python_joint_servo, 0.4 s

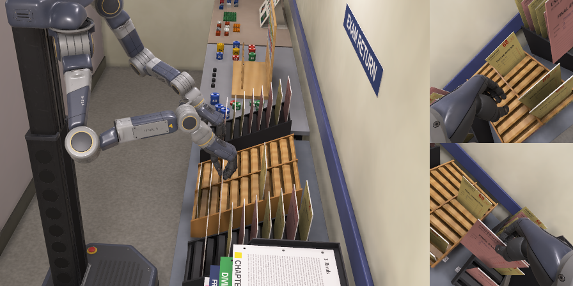R joints 68 45 -82 91 40 -59 8, 531 -274 1066, 0 1 -100, 98 18 0, 0, tips 15 41 124, 21 55 125, 4 53 125, -13 50 122, -27 50 109. L joints 30 27 -81 88 1 -65 47, 481 20 999, 0 -1 -100, -99 17 0, 14, tips 15 -32 125, 21 -61 126, 4 -61 125, -12 -62 122, -28 -64 109. Torso joints 823. Base. Camera 546 -1626 2014, -3 85 -53, 100 5 3
right.servo_j([1.186, 0.781, -1.440, 1.588, 0.694, -1.034, 0.146])
right.gripper.move(0.000)
right.move_thumb(0.015, 0.041, 0.124)
right.move_index(0.021, 0.055, 0.125)
right.move_middle(0.004, 0.053, 0.125)
right.move_ring(-0.013, 0.050, 0.122)
right.move_little(-0.027, 0.050, 0.109)
left.servo_j([0.523, 0.479, -1.412, 1.534, 0.023, -1.126, 0.819])
left.gripper.move(0.014)
left.move_thumb(0.015, -0.032, 0.125)
left.move_index(0.021, -0.061, 0.126)
left.move_middle(0.004, -0.061, 0.125)
left.move_ring(-0.012, -0.062, 0.122)
left.move_little(-0.028, -0.064, 0.109)
torso.move(0.823)
base.move(0.000, 0.000, 0.000)

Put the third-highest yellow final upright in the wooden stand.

right.servo_j([0.952, 0.734, -1.420, 1.630, 0.495, -1.113, 0.408])
right.move_thumb(0.015, 0.051, 0.120)
right.move_index(0.020, 0.048, 0.123)
right.move_middle(0.004, 0.049, 0.123)
right.move_ring(-0.012, 0.048, 0.121)
left.servo_j([0.818, 0.520, -1.453, 1.565, 0.180, -1.062, 0.581])
left.move_index(0.021, -0.062, 0.126)
